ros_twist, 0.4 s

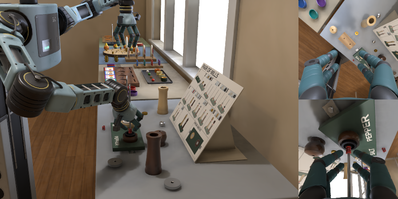R 424 -23 80, 14 63 -76, -98 22 0, 22, tips 18 -19 131, 19 19 131, -19 19 131, -19 -18 131. L 354 298 341, 0 0 -100, 85 -53 0, 49, tips 18 32 131, 19 -33 131, -19 -32 131, -19 32 131. Base. Camera 606 -1130 542, -10 95 -31, 99 11 1

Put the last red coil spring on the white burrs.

right_twist: {linear: {x: -0.020, y: -0.092, z: 0.040}, angular: {x: 0.00, y: 0.00, z: 0.00}}
right_gripper: {position: 0.022}
right_thumb: {thumb_x: 0.000, thumb_y: 0.000, thumb_z: 0.000}
right_index: {index_x: 0.000, index_y: 0.000, index_z: 0.000}
right_middle: {middle_x: 0.000, middle_y: 0.000, middle_z: 0.000}
right_ring: {ring_x: 0.000, ring_y: 0.000, ring_z: 0.000}
left_twist: {linear: {x: 0.000, y: 0.000, z: 0.000}, angular: {x: 0.00, y: 0.00, z: 0.00}}
left_gripper: {position: 0.049}
left_thumb: {thumb_x: 0.000, thumb_y: 0.000, thumb_z: 0.000}
left_index: {index_x: 0.000, index_y: 0.000, index_z: 0.000}
left_middle: {middle_x: 0.000, middle_y: 0.000, middle_z: 0.000}
left_ring: {ring_x: 0.000, ring_y: 0.000, ring_z: 0.000}
cmd_vel: {linear: {x: 0.000, y: 0.000}, angular: {z: 0.000}}
